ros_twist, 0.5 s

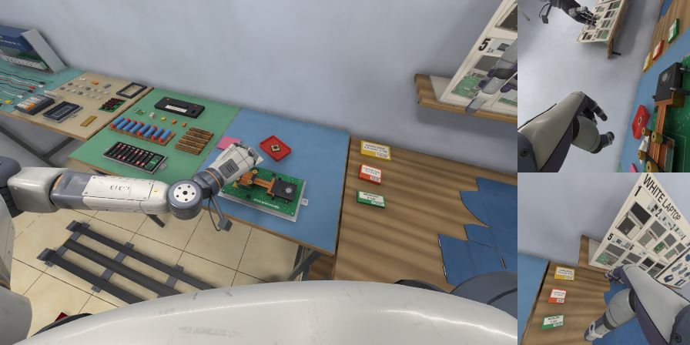R 410 -449 367, 0 0 -100, 62 -79 0, 96, tips 15 -12 123, 21 106 124, 4 106 125, -13 107 122, -28 104 102. L 487 -6 138, 78 -24 -58, -17 81 -56, 13, tips 15 -27 124, 16 -66 125, 6 -43 74, -10 -40 66, -22 -39 60. Base. Head -5 54. Camera 123 -5 564, 59 -5 -81, -9 -100 0

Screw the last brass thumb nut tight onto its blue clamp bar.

right_twist: {linear: {x: 0.000, y: 0.000, z: 0.000}, angular: {x: 0.00, y: 0.00, z: 0.00}}
right_gripper: {position: 0.096}
right_thumb: {thumb_x: 0.000, thumb_y: 0.000, thumb_z: 0.000}
right_index: {index_x: 0.000, index_y: 0.000, index_z: 0.000}
right_middle: {middle_x: 0.000, middle_y: 0.000, middle_z: 0.000}
right_ring: {ring_x: 0.000, ring_y: 0.000, ring_z: 0.000}
right_little: {little_x: 0.000, little_y: 0.000, little_z: 0.000}
left_twist: {linear: {x: -0.058, y: -0.005, z: -0.103}, angular: {x: 1.12, y: 0.07, z: 0.95}}
left_gripper: {position: 0.013}
left_thumb: {thumb_x: 0.000, thumb_y: 0.000, thumb_z: 0.000}
left_index: {index_x: 0.000, index_y: 0.000, index_z: 0.000}
left_middle: {middle_x: 0.000, middle_y: 0.000, middle_z: 0.000}
left_ring: {ring_x: 0.000, ring_y: 0.000, ring_z: 0.000}
left_little: {little_x: 0.000, little_y: 0.000, little_z: 0.000}
cmd_vel: {linear: {x: 0.000, y: 0.000}, angular: {z: 0.000}}
head: {pan: 0.00, tilt: 0.00}
